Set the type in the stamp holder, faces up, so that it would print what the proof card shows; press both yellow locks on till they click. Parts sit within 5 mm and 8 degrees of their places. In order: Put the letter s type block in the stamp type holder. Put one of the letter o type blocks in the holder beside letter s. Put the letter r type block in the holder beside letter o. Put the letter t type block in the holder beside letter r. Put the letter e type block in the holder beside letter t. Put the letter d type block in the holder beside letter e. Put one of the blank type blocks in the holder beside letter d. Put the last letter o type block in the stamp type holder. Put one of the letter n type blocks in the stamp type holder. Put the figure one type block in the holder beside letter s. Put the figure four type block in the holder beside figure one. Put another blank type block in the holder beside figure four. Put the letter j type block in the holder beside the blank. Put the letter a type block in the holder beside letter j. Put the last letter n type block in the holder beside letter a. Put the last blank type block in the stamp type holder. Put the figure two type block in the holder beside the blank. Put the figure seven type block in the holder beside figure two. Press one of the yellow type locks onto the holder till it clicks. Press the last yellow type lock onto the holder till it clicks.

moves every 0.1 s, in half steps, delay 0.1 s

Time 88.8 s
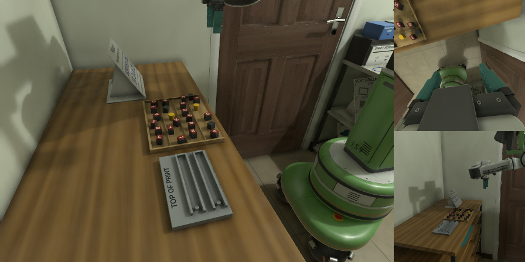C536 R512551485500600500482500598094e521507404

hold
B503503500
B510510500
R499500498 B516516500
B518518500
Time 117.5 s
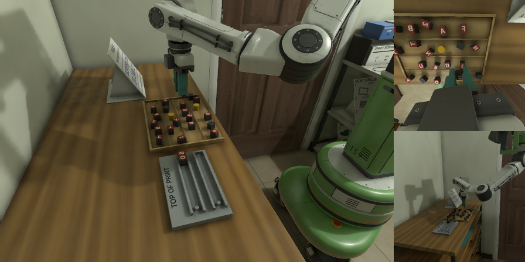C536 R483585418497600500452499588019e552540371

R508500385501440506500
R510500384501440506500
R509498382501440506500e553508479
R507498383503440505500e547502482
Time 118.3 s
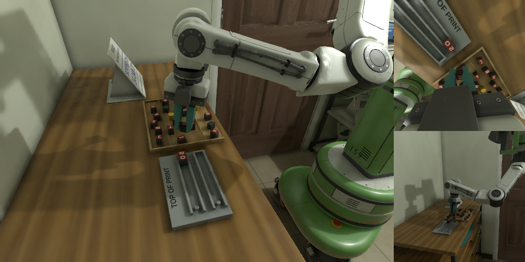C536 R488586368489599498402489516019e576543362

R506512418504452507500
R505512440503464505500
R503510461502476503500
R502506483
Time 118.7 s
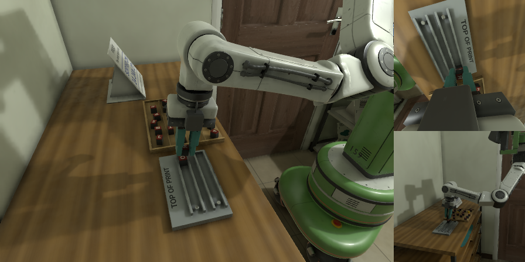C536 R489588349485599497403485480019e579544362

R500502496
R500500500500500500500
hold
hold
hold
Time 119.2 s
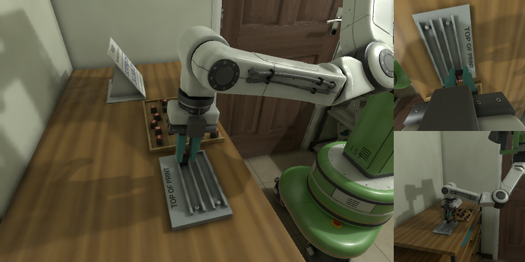C536 R489589347485599496404484475019e580545362

hold
R500518500500500500504
R498534501
R499530503
R501516502
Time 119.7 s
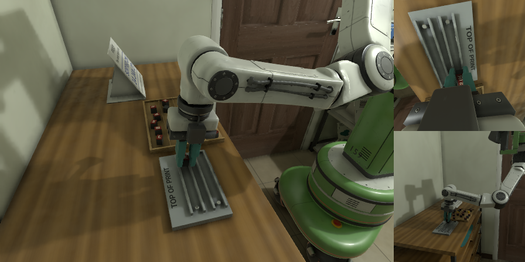C536 R489594347485599496404484475019e580546363

R505508502
R507502501
R505500502
R503502501501500497500
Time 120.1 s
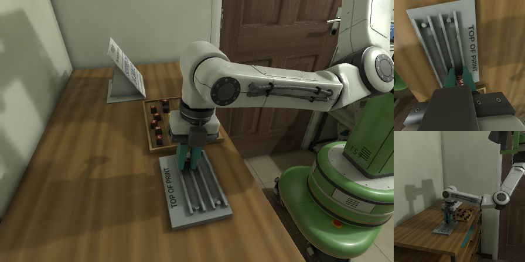C536 R490595347484599496405484475019e580548364

R501504502503500489500
R499508503505500484500
R498508504504500479500
R497508506504500479500
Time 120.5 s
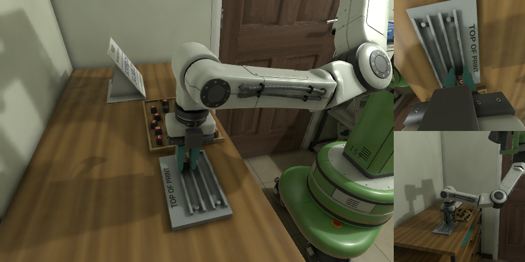C536 R490597348492600498404492475019e577546363

hold
R498500501
R498498501500500500500
hold
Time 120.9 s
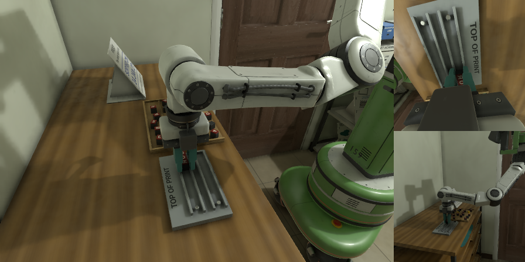C536 R489597348500600500403499475019e571543363

hold
R501500502502500499510
R501500502502500499505e500494496
hold
hold
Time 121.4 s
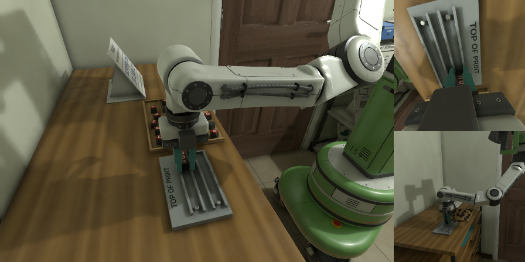C536 R489597348500600500403500475019e571542362

R500500500
hold
hold
hold
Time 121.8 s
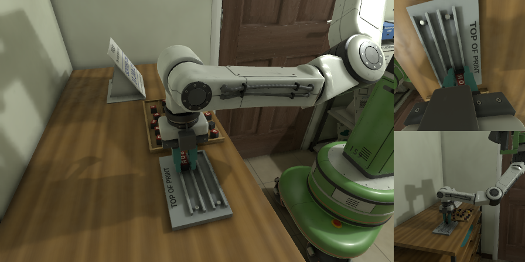C536 R489598348500600500403500475024e571542362

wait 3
R500498500
hold
R500496500
R500492500
R500482500
R501474502
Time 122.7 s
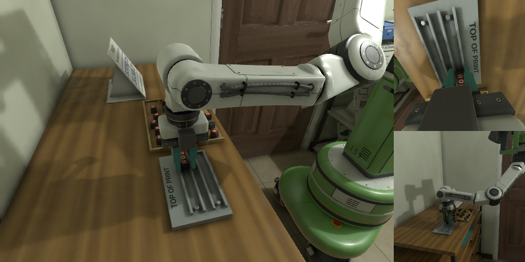C536 R489596348500600500403500475024e571541362

R501470502
R500470504500502500500
R496474514500512500500
R493480525500528500500
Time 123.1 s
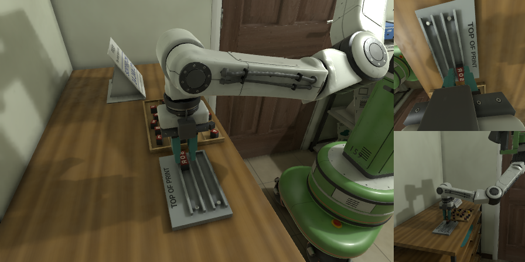C536 R489590349500600500403500476024e571540361

R490486543500552500500
R486490561500572500500e489490497
R482494577500586500500e483488498
R479498588500596500500e476488502
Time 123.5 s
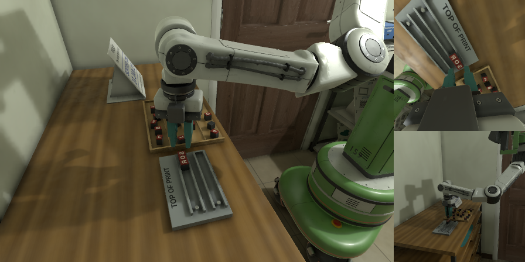C536 R486587360500600500402500519024e569538361

R478504595500600500500e470490508
R479508592500600500500e466490510
R479512581500592500500e466490510
R483514567502580499500e471492510
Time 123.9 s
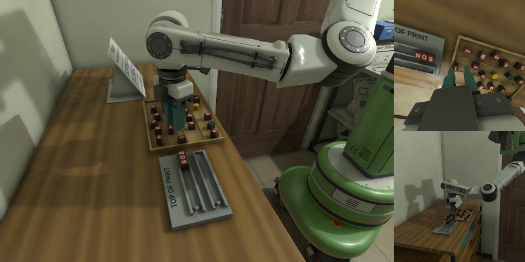C536 R481589379500600499440501580024e563536362

R488514548502560499500e480496509
R493510532501538502500e488498507
R497506515501518502500
R500502504500506500500
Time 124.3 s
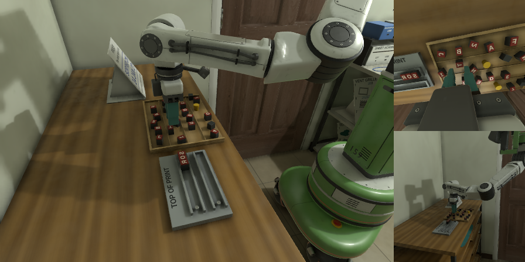C536 R479591388500600500476500597024e558535363

R500500500
hold
hold
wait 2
R502516499
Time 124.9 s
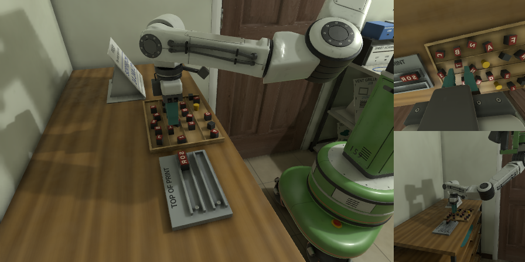C536 R479592389500600500477500597024e558535364

R502532499
R502534499
R500528500
R500516500
